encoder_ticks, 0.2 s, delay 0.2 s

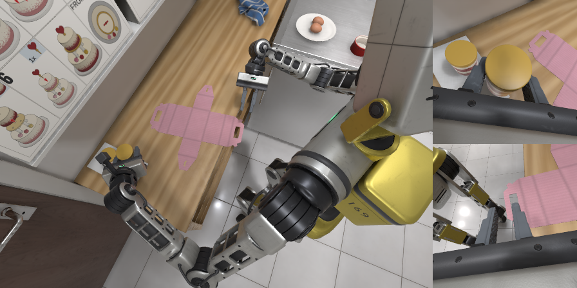R joints 36 22 -36 97 -84 99 -67, 350 -18 85, -46 68 -57, 83 56 0, 23. L joints 0 45 22 105 -109 66 -27, 488 405 105, 75 -32 -58, -40 -92 0, 50. Torso joints 426. Base. Camera 120 349 752, 28 -26 -93, -68 -73 0
2462,2293,1644,3155,1087,3179,1282,23,2048,2557,2294,3242,810,2803,1737,50,426,0,0,2048

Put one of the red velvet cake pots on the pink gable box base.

2461,2293,1644,3155,1087,3179,1282,23,2118,2542,2171,3300,844,2836,1716,47,426,0,0,2048
